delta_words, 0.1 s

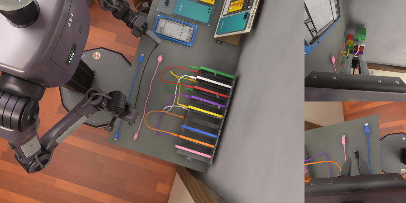R -107 1274 56, 14 95 -27, -92 23 33, 21. L 18 1248 391, 76 8 -64, 6 -100 -5, 16. Base. Camera 1334, 0 99 10, 100 0 0

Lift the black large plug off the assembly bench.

R right 0 L right 0 tipaway 0 close 16 B500500500
